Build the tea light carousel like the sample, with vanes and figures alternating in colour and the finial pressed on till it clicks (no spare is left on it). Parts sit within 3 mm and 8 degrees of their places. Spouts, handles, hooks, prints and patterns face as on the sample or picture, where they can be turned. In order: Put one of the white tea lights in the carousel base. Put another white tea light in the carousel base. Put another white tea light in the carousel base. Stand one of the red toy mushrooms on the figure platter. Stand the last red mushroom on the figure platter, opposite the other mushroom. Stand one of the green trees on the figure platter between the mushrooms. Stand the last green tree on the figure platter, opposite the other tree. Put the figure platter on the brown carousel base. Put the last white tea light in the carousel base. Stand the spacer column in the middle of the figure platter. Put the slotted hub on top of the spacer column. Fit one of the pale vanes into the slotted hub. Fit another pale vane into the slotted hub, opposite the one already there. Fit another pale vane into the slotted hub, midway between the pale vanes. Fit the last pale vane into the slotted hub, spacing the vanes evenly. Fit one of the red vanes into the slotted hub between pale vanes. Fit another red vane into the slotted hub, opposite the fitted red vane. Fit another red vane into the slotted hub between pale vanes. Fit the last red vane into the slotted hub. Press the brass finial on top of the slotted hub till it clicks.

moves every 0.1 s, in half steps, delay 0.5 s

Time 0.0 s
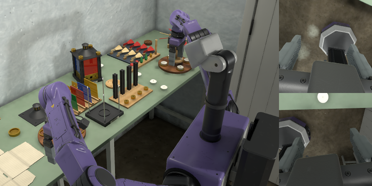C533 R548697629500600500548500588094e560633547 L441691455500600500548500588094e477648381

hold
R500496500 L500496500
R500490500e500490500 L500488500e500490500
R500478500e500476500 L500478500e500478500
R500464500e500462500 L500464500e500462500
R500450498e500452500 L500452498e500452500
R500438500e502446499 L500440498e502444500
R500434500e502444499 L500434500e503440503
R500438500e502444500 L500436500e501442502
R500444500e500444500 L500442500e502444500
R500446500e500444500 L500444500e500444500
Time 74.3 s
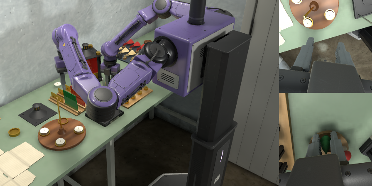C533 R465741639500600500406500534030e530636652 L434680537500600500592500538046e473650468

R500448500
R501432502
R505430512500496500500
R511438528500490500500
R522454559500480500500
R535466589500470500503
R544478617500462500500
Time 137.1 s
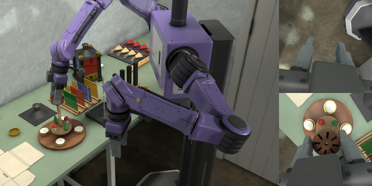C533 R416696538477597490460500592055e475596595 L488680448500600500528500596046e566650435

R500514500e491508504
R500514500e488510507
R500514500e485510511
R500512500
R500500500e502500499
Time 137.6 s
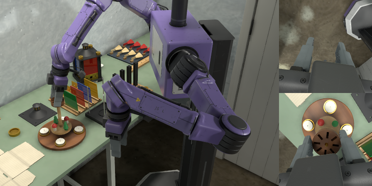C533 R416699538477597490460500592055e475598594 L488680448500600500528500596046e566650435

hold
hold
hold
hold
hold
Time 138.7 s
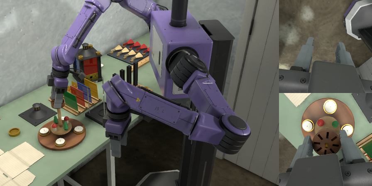C533 R416701538477597490460500592055e474599595 L488680448500600500528500596046e566650435

R500468502500502500500
R501442511500504500500
R504422526500510500500
R505416559500522498500
R511424594501534496460
R513442625501544494460
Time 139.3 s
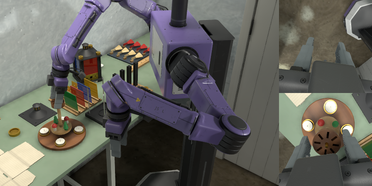C533 R416699538477597490459500591066e474598595 L488680448500600500528500596046e566650435

R515462644501552494471
R516480653500556494500
R518492655500558494500e539458558
R519498658500558494500e534466554
R521502658501560494500e532472552
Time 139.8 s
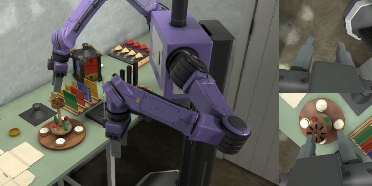C533 R416685548477597493471500596030e479590601 L488680447500600500528500596046e566650435

R521504658500560494500e531476547
R524504657500560494500e530480545
R528504658500560494500e530482545
R532504655500560494500
R541504655500560494500
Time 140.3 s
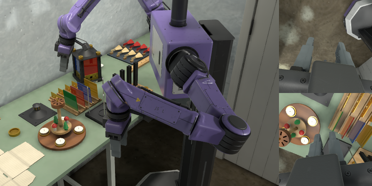C533 R419681581480598502513501599016e489578615 L488680448500600500528500596046e566650435

R546504650497560495500
R553504648497562495500
R558504645497562495500
R565504643497562495500
R571504640497562495500
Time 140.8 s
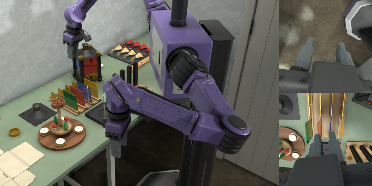C533 R424682612486599508552501585016e495575625 L488680448500600500528500596046e566650435

R576504637497562497500e525492500
R581504634497562497500e517492484
R588504630497560497500e508494475
R592502625497560497500e505498487
R599502622497560497500e500500492
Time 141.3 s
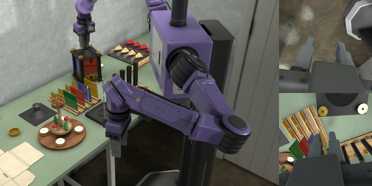C533 R435683642493599509583501556016e502572633 L488680448500600500528500596046e566650435

R603504620496560499500e486504490
R606506618496560499500e468508488
R607512614496558499500e448516493
R605520612496558499500e432526509
R604532611498556500500e432532538
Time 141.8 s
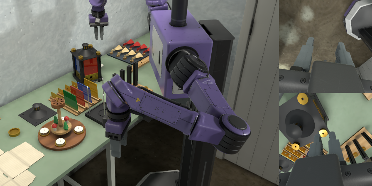C533 R450684665498600507598501521016e505571631 L488680448500600500528500596046e566650435

R602548609498556500500e450534574
R599566606498552501500e469538604
R593588596498548501500e485546624
R583610585500542500500e493558632
R567630569500536500500
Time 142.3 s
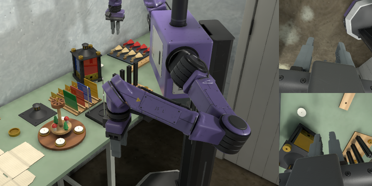C533 R471686688500600503598500480016e499573631 L488680448500600500528500596046e566650435

R551644552500528498500
R534642536502518499500
R521630522502510499500
R514600512
R507568506502502500500
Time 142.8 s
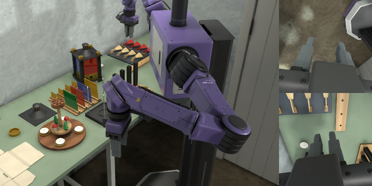C533 R488702708500600500586500449016e492581651 L488680448500600500528500596046e566650435

R503536503
hold
hold
hold
R500502500
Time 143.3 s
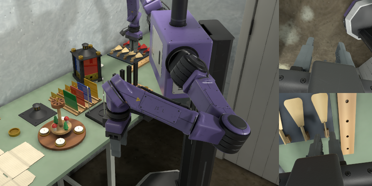C533 R494728714500600500580499440016e492598673 L488680448500600500528500596046e566650435

R500510500
R500520500
R500532500500502500500
R500540500
R500536500
R500524500
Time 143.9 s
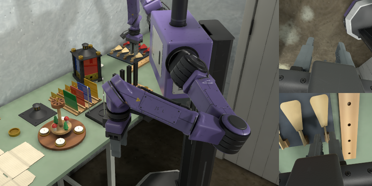C533 R494731714500600500580500440016e493601677 L488680448500600500528500596046e566650435

R500512500
R500504500500500500484
hold
R500500500
hold
